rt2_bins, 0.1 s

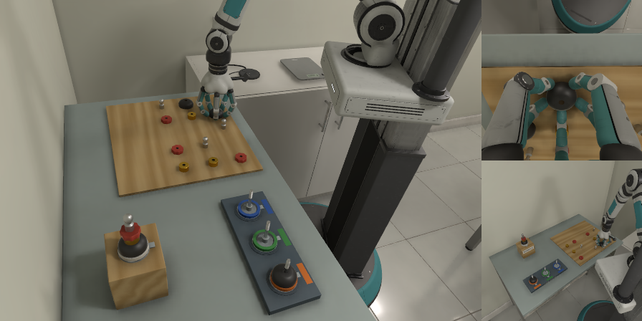R 490 -35 24, 0 0 -100, 52 85 0, 47, tips 0 -32 146, 31 -10 147, 18 25 146, -19 26 146, -30 -10 146. Base. Camera 410 991 668, -2 -77 -64, -100 -5 8

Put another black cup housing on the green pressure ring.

0 128 128 128 128 128 128 204 128 128 128 128 128 128 128 128 128 128 128 128 128 128 128 128 128 128
